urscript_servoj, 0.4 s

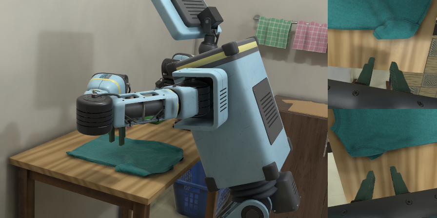R joints 110 60 -83 140 90 -85 -15, 338 -201 943, 1 14 -99, 100 8 2, 33. L joints 108 64 -81 140 -89 86 -23, 339 218 943, 1 -14 -99, -99 17 -3, 33. Torso joints 415. Base. Camera -366 1504 1461, 37 -89 -26, -91 -40 8
servoj([1.9130, 1.0543, -1.4492, 2.4461, 1.5784, -1.4862, -0.2636]) # right
rq_move(178) # right
servoj([1.8887, 1.1092, -1.4204, 2.4444, -1.5566, 1.5031, -0.4090]) # left
rq_move(178) # left
set_torso([0.415])
set_base([0.000, 0.000, 0.0000])

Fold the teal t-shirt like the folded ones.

servoj([1.9133, 0.9313, -1.4576, 2.4411, 1.5488, -1.5086, -0.0230]) # right
servoj([1.8873, 1.0510, -1.4240, 2.3721, -1.5785, 1.5211, -0.2924]) # left
